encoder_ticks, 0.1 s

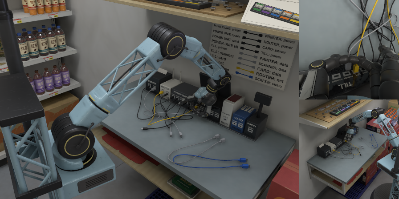R joints 4 47 9 82 16 63 -113, 789 124 52, -19 34 -92, -26 89 38, 0, tips 0 -12 158, 30 94 177, 0 7 161, -30 94 176. Torso joints 456. Base. Camera -126 -818 851, 47 73 -49, 85 -53 2
2089,2582,2153,2976,2225,2764,768,0,0,-12,158,30,94,177,0,7,161,-30,94,176,456,0,0,2048

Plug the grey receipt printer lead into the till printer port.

2091,2598,2156,2949,2228,2783,770,0,0,-1,151,30,94,176,0,-11,149,-30,94,177,456,0,0,2048
